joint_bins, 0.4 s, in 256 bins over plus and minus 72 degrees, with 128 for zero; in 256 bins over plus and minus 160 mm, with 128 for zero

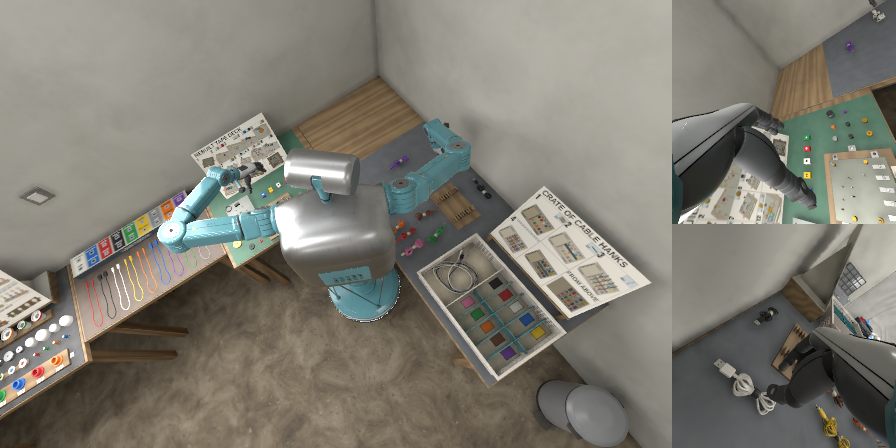R joints 67 58 -90 68 77 -98 167, 367 -523 79, 0 0 -100, -91 -42 0, 14, tips 15 26 124, 16 67 125, 6 44 74. L joints 44 107 -45 133 99 -41 -4, 348 345 308, 0 0 -100, -83 56 0, 96, tips 15 12 123, 21 -106 124, 4 -106 125. Torso joints 375. Base. Camera -427 -126 1450, 40 11 -91, -12 -98 -17

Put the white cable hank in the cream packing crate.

120 111 130 99 129 137 123 45 128 128 128 128 128 128 128 128 128 128 128 128 128 128 128 128 255 128 128 128 128 128 128 128 128 128 128 128 128 128
